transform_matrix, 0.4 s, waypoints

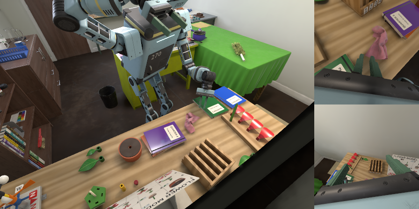R 458 -281 628, 86 12 -50, 17 -98 6, 110. L 515 -26 82, 28 -57 -78, -91 -40 -3, 19. Base. Camera 819 -727 796, -53 49 -69, 71 71 -4
right matrix: 0.481 0.170 0.860 0.458 0.138 -0.983 0.117 -0.281 0.866 0.062 -0.497 0.628; gripper: 0.110
left matrix: 0.294 -0.914 0.279 0.515 -0.719 -0.404 -0.566 -0.026 0.630 -0.034 -0.776 0.082; gripper: 0.019
base: 0.000 0.000 0.000

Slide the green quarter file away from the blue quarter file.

right matrix: 0.482 0.169 0.860 0.458 0.138 -0.984 0.117 -0.281 0.865 0.062 -0.497 0.628
left matrix: 0.430 -0.832 0.352 0.527 -0.662 -0.555 -0.504 0.064 0.614 -0.016 -0.789 0.061; gripper: 0.013
